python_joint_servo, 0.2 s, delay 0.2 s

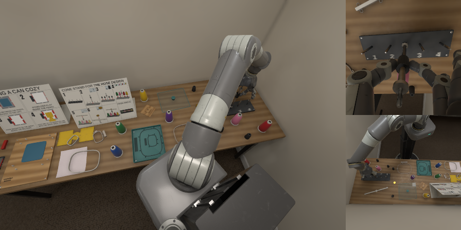R joints 60 62 -22 70 9 65 17, 271 -640 177, 2 4 -100, -53 -85 -5, 22, tips 0 -24 176, 30 106 172, 0 21 177, -30 96 176. Torso joints 907. Base. Head -36 58. Camera -5 116 982, 43 -31 -85, -59 -81 0
arm.servo_j([1.048, 1.081, -0.384, 1.216, 0.152, 1.126, 0.300])
arm.gripper.move(0.022)
arm.move_thumb(0.000, -0.024, 0.176)
arm.move_index(0.030, 0.106, 0.172)
arm.move_middle(0.000, 0.021, 0.177)
arm.move_ring(-0.030, 0.096, 0.176)
torso.move(0.907)
base.move(0.000, 0.000, 0.000)
head.move(-0.633, 1.015)

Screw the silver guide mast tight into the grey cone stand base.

arm.servo_j([1.041, 1.036, -0.396, 1.219, 0.125, 1.180, 0.291])
arm.gripper.move(0.029)
arm.move_thumb(0.000, -0.031, 0.176)
arm.move_index(0.030, 0.110, 0.169)
arm.move_middle(0.000, 0.027, 0.177)
arm.move_ring(-0.030, 0.102, 0.173)
